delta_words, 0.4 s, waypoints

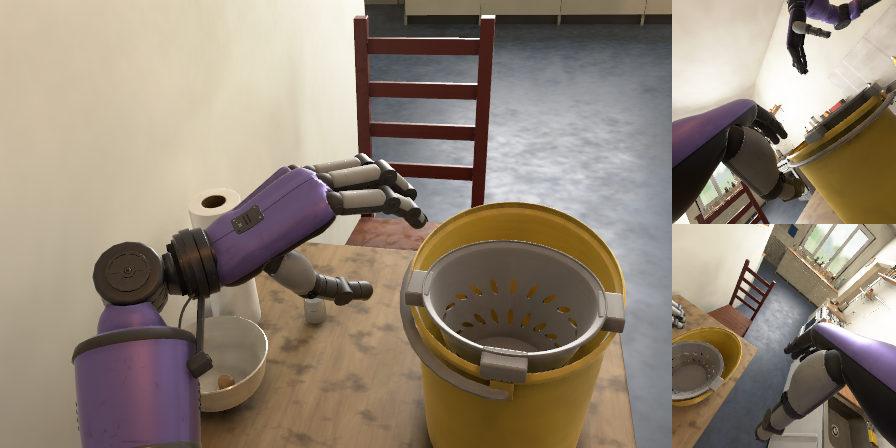R 415 253 563, 0 100 0, 25 0 97, 168, tips 26 -18 216, 37 182 218, 7 183 219, -22 184 213, -49 181 180. L 24 543 741, 72 59 36, -56 80 -19, 105, tips 26 -16 218, 37 -148 219, 7 -148 219, -22 -149 213, -47 -146 194. Camera 1566, -4 55 83, 100 8 0

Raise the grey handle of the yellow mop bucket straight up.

R right 0 L right 2 down 3 away 1 tipleft 1 close 1t500500500i500500500m500501500r500500500l498493497
